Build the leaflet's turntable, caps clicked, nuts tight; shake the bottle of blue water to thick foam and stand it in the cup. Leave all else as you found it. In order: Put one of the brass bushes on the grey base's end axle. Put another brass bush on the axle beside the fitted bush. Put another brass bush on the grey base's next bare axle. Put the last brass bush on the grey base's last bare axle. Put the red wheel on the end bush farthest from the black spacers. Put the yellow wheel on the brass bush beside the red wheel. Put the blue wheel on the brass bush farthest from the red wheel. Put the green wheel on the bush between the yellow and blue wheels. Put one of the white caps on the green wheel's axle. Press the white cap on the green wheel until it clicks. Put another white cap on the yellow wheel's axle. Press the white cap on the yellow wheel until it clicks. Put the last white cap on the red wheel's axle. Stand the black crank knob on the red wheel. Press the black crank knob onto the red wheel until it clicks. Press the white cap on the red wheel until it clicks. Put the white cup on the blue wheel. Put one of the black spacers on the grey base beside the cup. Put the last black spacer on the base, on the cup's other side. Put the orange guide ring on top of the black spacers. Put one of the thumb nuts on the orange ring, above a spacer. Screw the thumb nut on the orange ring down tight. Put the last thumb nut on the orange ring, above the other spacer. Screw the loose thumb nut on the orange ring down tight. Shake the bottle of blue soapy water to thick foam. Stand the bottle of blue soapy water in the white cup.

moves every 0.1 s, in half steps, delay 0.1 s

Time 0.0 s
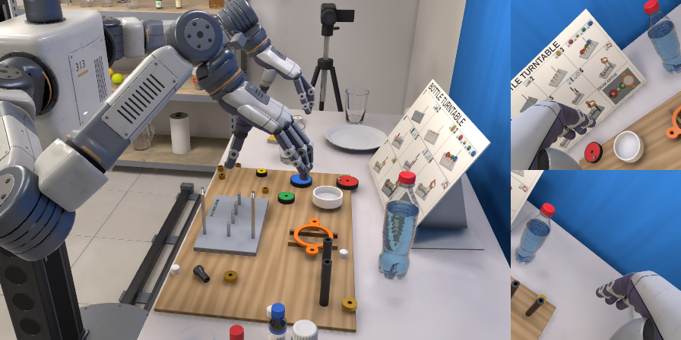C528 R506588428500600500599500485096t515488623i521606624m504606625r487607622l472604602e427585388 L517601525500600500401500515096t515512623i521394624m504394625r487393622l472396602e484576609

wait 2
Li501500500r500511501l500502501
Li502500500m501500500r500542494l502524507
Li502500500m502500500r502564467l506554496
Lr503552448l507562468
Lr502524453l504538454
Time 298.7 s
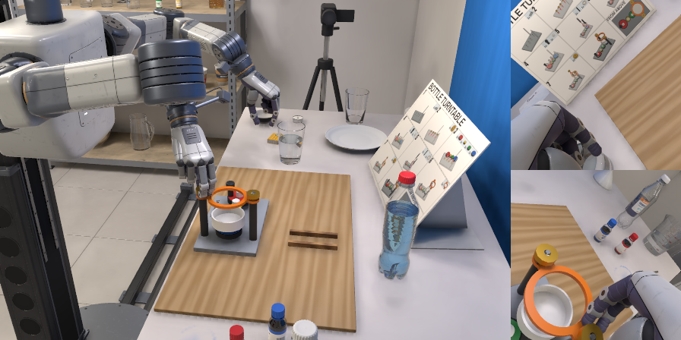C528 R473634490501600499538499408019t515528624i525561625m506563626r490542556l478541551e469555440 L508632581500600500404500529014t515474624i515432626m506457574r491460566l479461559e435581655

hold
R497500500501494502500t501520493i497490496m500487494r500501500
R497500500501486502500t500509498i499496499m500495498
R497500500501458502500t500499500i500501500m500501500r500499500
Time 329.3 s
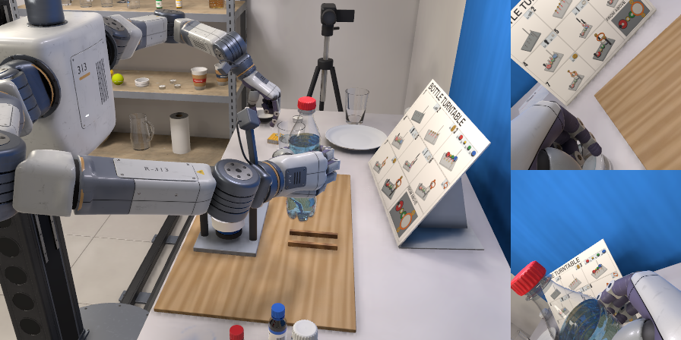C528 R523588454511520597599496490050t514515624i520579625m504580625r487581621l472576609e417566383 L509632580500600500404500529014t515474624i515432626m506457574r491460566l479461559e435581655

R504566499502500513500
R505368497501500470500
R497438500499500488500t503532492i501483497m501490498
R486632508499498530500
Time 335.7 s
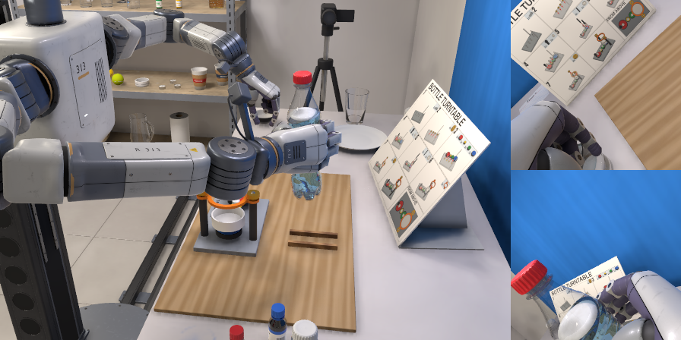C528 R522586455511521597599494490050t515515624i521579625m504580625r488580622l472576609e417566383 L508631581500600500404501529014t515474624i515432626m506457574r491460566l479461559e435581655

R508370494501500470500e477470495
R497434500501500487500e492478499
R486634508499500530500
R497564502499500513500
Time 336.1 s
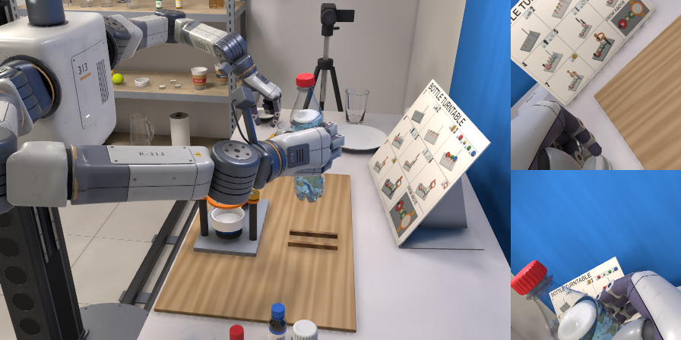C528 R523586454511520597599494490050t514515624i521579625m504580625r488580622l472576609e417565383 L508631580500600500404500529014t515474624i515432626m506457574r491460566l479461559e435581655

R508368494499500471500
R502438499499500488500
R487632506500500532500
R495556503501500512500
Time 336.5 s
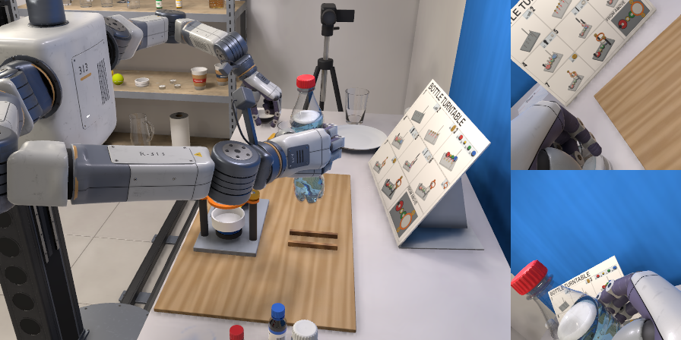C528 R523587454511521597599495490050t514515624i521579625m504580625r488580622l472576609e418565383 L509632580500600500404500529014t515474624i515432626m506457574r491460566l479461559e435582655

R507368495500500468500
R502440496498500487500
R488632504500500532500
R495558503502500513500
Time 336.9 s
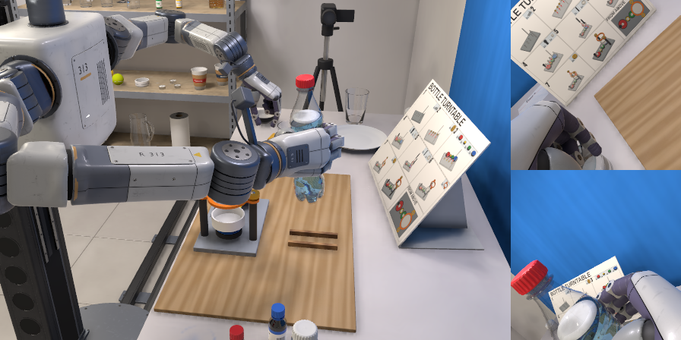C528 R523587454511521597599494490050t514515624i521579625m504580626r488580622l472576609e417566383 L509632580500600500404500529014t515474624i515432626m506457574r491460566l479461559e435582655

R506366498501500470500
R502440499498500487500
R488634504499498530500
R496556501501500512500
